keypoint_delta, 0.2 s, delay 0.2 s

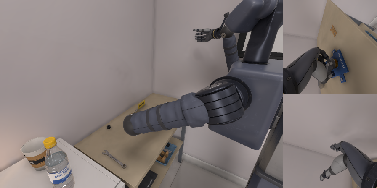R 395 -8 1093, -87 -7 50, 47 26 84, 96, tips 15 -12 123, 21 106 124, 4 106 125, -13 107 122, -28 104 102. L 112 574 864, -50 83 23, -40 2 -92, 2, tips 18 -34 106, 19 -58 108, 7 -44 69, -10 -40 61, -21 -40 55. Base. Camera 603, -1 39 92, 100 1 0

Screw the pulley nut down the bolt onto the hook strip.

R500500500 L477500474554501572567501549t501498499i501504498m500499496r500499496l500499497 B500500500
